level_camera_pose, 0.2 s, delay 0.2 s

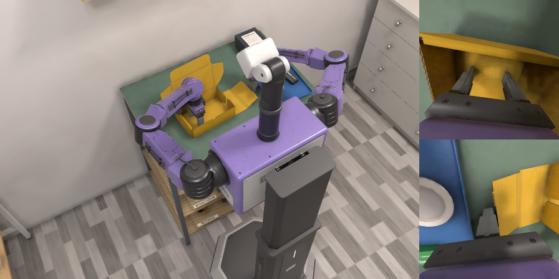R 109 1455 1341, -18 98 -11, -82 -21 -54, 0. L -148 1461 1176, 0 100 0, -54 0 84, 62. Base. Camera 1475, -5 81 59, 100 6 0
R527864585482598489418479446000 L463865544500600500446500584062 B500500500

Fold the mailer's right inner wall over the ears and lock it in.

R523859583473595482421467448000 L463869544500600500446500584062
